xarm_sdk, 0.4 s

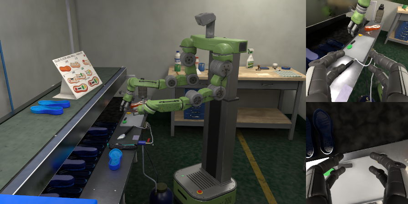R 551 -423 79, 25 -23 -94, -69 -73 0, 59, tips 19 -38 147, 18 37 147, -18 37 146, -18 -37 146. L 562 -76 182, -9 -90 -44, -100 10 0, 55, tips 19 36 147, 18 -36 147, -18 -36 146, -18 36 147. Base. Camera 1270 1549 869, -42 -84 -33, -89 45 -1
right.set_servo_cartesian([550.6, -422.9, 79.3, 180.0, -19.7, -43.2])
right.set_gripper_position(395)
right.move_thumb(18.6, -37.5, 146.6)
right.move_index(18.4, 37.0, 146.6)
right.move_middle(-18.4, 37.1, 146.2)
right.move_ring(-18.4, -36.9, 146.1)
left.set_servo_cartesian([562.0, -75.5, 181.7, -179.8, -64.1, -95.7])
left.set_gripper_position(374)
left.move_thumb(18.6, 35.8, 146.7)
left.move_index(18.4, -35.6, 146.7)
left.move_middle(-18.4, -35.7, 146.5)
left.move_ring(-18.4, 36.2, 146.9)
base.move(0.0, 0.0, 0.0)

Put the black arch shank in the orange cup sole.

right.set_servo_cartesian([577.7, -388.0, 79.7, 180.2, -22.0, -38.8])
right.set_gripper_position(397)
right.move_thumb(18.6, -37.3, 146.6)
right.move_ring(-18.4, -37.0, 146.1)
left.set_servo_cartesian([562.0, -75.6, 181.7, -179.8, -64.1, -95.7])
left.set_gripper_position(372)
left.move_index(18.4, -35.3, 146.7)
left.move_middle(-18.4, -35.1, 146.5)
left.move_ring(-18.4, 35.9, 146.9)
base.move(-0.1, -0.1, 0.0)
